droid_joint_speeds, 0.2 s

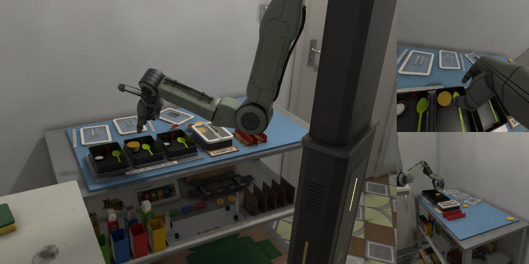R joints -18 3 103 -33 -84 79, 590 54 949, 23 13 -96, 50 -86 1, 27, tips 20 24 148, 20 88 150, 8 52 89, -13 48 80. Torso joints 794. Base. Camera -414 986 1599, 55 -70 -45, -78 -62 1

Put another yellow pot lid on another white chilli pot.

[0.48, -0.11, 0.25, 0.13, 0.06, -0.40, 0.69, 0.000, -0.015, 0.000, 0.000, 0.020, 0.000, 0.000, 0.000, 0.000, 0.000, 0.000, 0.000, 0.000, 0.000, 0.000, 0.00]
